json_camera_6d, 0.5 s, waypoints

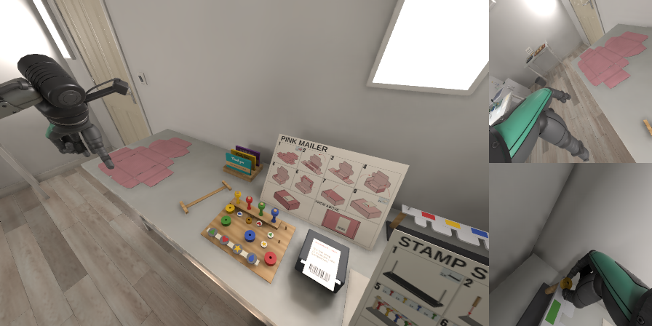R 776 222 429, 2 81 59, 88 27 -39, 10, tips 13 28 124, 15 61 125, 7 45 63, -10 43 56, -22 41 51. L -385 -14 442, 1 81 59, 84 32 -45, 96, tips 15 12 123, 24 -106 124, 6 -107 125, -10 -40 66, -21 -39 59. Base. Head 9 31. Camera 569, -1 -81 -58
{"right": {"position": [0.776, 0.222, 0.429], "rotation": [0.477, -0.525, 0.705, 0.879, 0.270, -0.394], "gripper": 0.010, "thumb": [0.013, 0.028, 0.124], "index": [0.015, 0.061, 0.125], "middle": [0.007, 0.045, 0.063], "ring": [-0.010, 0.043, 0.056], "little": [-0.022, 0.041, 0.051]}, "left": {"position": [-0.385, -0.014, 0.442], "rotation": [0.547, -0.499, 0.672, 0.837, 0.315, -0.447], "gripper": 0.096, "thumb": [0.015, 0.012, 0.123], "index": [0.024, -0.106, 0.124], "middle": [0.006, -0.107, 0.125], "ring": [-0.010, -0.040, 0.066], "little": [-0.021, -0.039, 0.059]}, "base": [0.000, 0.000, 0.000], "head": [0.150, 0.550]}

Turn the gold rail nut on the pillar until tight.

{"right": {"position": [0.778, 0.224, 0.430], "rotation": [0.475, -0.524, 0.706, 0.880, 0.271, -0.391], "gripper": 0.015, "thumb": [0.013, 0.024, 0.125], "index": [0.015, 0.065, 0.125], "middle": [0.007, 0.045, 0.063], "ring": [-0.011, 0.042, 0.056], "little": [-0.021, 0.040, 0.052]}, "left": {"position": [-0.385, -0.015, 0.442], "rotation": [0.547, -0.498, 0.673, 0.837, 0.316, -0.446], "gripper": 0.096, "thumb": [0.017, 0.012, 0.123], "index": [0.024, -0.106, 0.124], "middle": [0.005, -0.106, 0.125], "ring": [-0.010, -0.040, 0.066], "little": [-0.021, -0.039, 0.059]}, "base": [0.000, 0.000, 0.000], "head": [0.148, 0.550]}
